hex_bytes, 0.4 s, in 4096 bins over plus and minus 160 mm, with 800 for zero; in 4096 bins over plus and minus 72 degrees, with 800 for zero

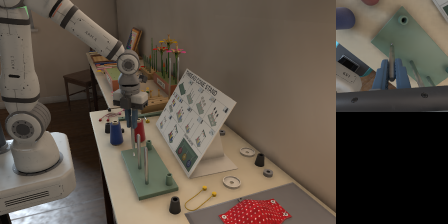R -125 425 831, 0 100 1, 94 0 -35, 11. Base. Camera 576, 0 41 91, 100 -1 0

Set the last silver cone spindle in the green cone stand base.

7F68048CC800800800F07800800800
